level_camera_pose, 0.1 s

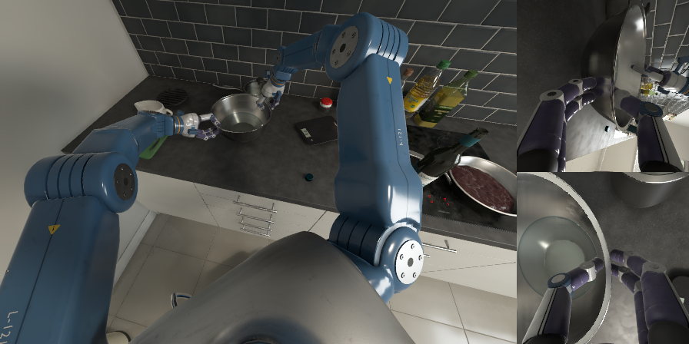R 32 475 676, -28 93 24, 86 14 48, 5, tips 0 -7 144, 12 18 147, -12 12 147. L -166 472 548, 67 50 55, 48 -86 20, 14, tips 0 13 144, 12 -18 147, -12 -18 145. Camera 1505, 1 82 57, 100 -1 0
R508619419472593524586514548005t500500500i500500500m500500500 L458618387567550555548414520014t500500500i500500500m500500500

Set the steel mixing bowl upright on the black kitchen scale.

R508619418472593523586514549000t500517491i500479492m500481491 L459618387568547556545413518000t500483490i500519492m500521493
